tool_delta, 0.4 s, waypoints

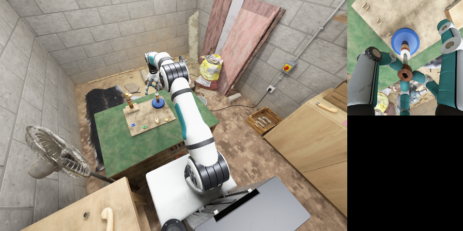R -137 690 768, 0 100 0, -42 0 91, 25, tips 0 -20 132, 89 -29 145, 12 16 132, -13 17 132, -90 -29 145. Base. Camera 895, 0 81 59, 100 0 0

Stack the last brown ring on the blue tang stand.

R501499519500500500485t500506495i501500500m495495496r504495496l500500500 B500500500
